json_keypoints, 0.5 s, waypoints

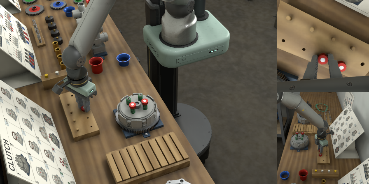R 273 -480 38, 0 0 -100, -86 -51 0, 21. Base. Camera 1284 -608 1024, -69 23 -68, 36 93 -5
{"arm": {"points": [273.1, -480.6, 158.4, 290.8, -469.9, 38.4, 255.4, -490.9, 38.4]}, "base": [0.0, 0.0, 0.000]}

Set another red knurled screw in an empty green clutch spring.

{"arm": {"points": [274.2, -479.4, 187.1, 279.1, -470.7, 67.1, 269.1, -488.0, 67.1]}, "base": [0.2, 0.0, 0.000]}
